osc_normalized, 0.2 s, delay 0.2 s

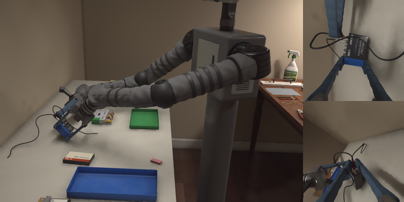R 747 -230 87, 60 79 -15, 51 -52 -69, 9. L 733 -125 52, 62 -35 -71, -62 33 -71, 59. Camera 769 1151 652, -32 -88 -34, -95 33 3

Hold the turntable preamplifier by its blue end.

[-0.024, 0.013, -0.029, 0.000, 0.000, 0.000, 1.00, -0.003, 0.001, -0.003, 0.000, 0.000, 0.000, 0.21]
